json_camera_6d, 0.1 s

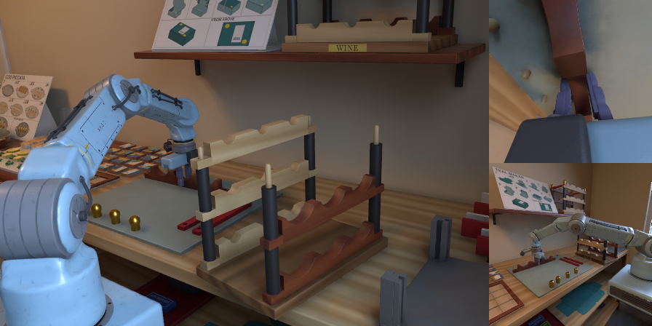R -169 48 1423, 6 95 30, -61 27 -74, 21. Camera 492, -6 -95 -30
{"arm": {"position": [-0.169, 0.048, 1.423], "rotation": [0.789, 0.141, -0.598, -0.611, 0.272, -0.743], "gripper": 0.021}}

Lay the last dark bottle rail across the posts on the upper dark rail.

{"arm": {"position": [-0.170, 0.042, 1.421], "rotation": [0.789, 0.141, -0.597, -0.611, 0.272, -0.743], "gripper": 0.000}}
